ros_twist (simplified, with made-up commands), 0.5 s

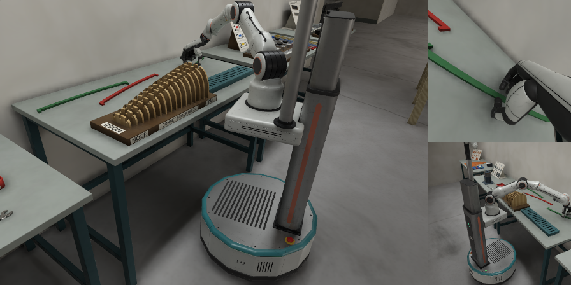R 658 -519 809, 0 -1 -100, 100 -3 0, 14, tips 24 42 155, 25 91 157, 9 62 106, -14 57 94, -30 55 85. Base. Camera -139 1241 1381, 28 -81 -51, -93 -36 6

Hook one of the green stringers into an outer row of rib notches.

twist: {linear: {x: 0.001, y: 0.000, z: -0.012}, angular: {x: 0.00, y: 0.00, z: 0.00}}
gripper: {position: 0.014}
thumb: {thumb_x: 0.000, thumb_y: 0.000, thumb_z: 0.000}
index: {index_x: 0.000, index_y: 0.000, index_z: 0.000}
middle: {middle_x: 0.000, middle_y: 0.000, middle_z: 0.000}
ring: {ring_x: 0.000, ring_y: 0.000, ring_z: 0.000}
little: {little_x: 0.000, little_y: 0.000, little_z: 0.000}
cmd_vel: {linear: {x: 0.000, y: 0.000}, angular: {z: 0.000}}
